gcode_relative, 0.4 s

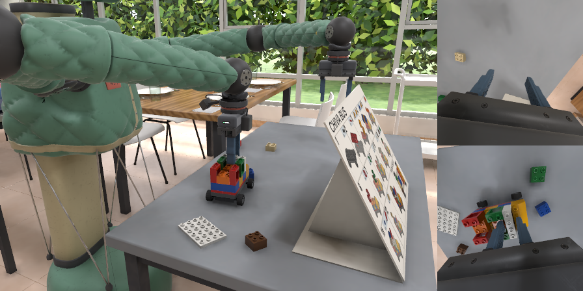R 652 -275 835, -1 -2 -100, 3 100 -2, 26. L 897 102 926, 0 0 -100, 100 -4 0, 67. Base. Camera 874 -1083 1154, -29 90 -32, 95 30 -2

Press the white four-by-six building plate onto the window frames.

T1 G91 G1 X-0.8 Y-9.9 Z26.2 A0.0 B0.1 C-1.2 S66.3
